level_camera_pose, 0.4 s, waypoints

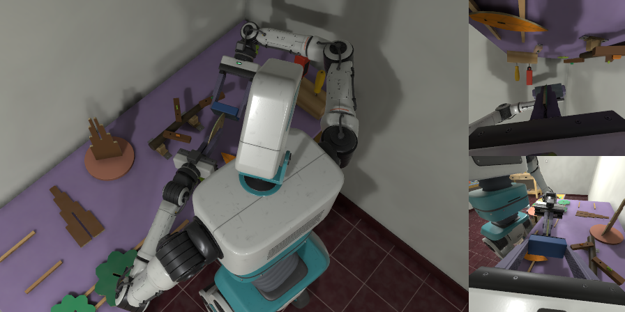R -4 1238 868, -31 49 -81, -88 18 44, 89. L -32 1259 797, 46 11 88, -88 17 43, 3. Base. Camera 1422, 1 87 49, 100 -2 0
R499809467469549419412518544089 L492815449546511588412517543003 B500500500

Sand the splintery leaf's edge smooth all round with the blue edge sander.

R498807465469548418412518543079 L493816450546513588412518543000
